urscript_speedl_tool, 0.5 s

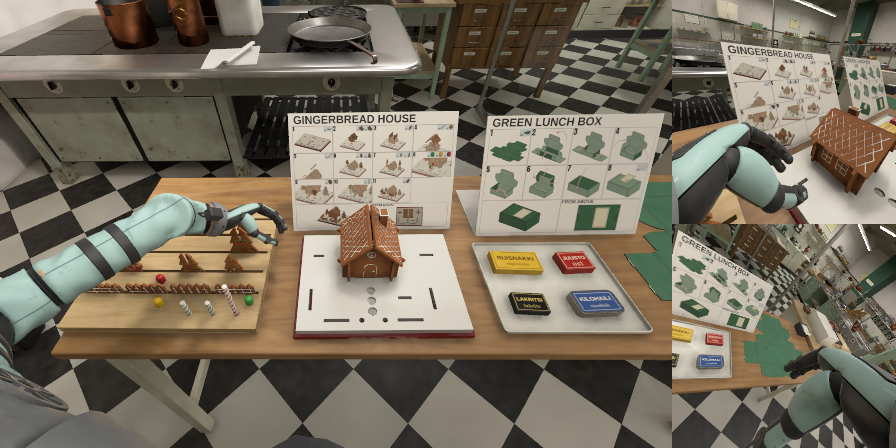R 500 207 133, -1 100 -1, 73 1 68, 81, tips 13 -10 103, 18 89 104, 3 90 105. L -129 493 457, 73 64 -22, -27 -3 -96, 27, tips 13 -19 104, 18 -59 105, 3 -59 105. Base. Camera 1484, -1 71 70, 100 1 0

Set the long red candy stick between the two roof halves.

speedl(in_tool([0.001, 0.000, 0.000, 0.00, 0.00, 0.00]), a=5) # right
rq_move(0) # right
set_thumb([0.000, 0.000, 0.000]) # right
set_index([0.000, 0.000, 0.000]) # right
set_middle([0.000, 0.000, 0.000]) # right
speedl(in_tool([-0.149, 0.168, -0.061, 0.04, 0.33, 0.03]), a=5) # left
rq_move(169) # left
set_thumb([0.000, 0.000, 0.000]) # left
set_index([0.000, 0.000, 0.000]) # left
set_middle([0.000, 0.000, 0.000]) # left
set_base([0.000, 0.000, 0.000])
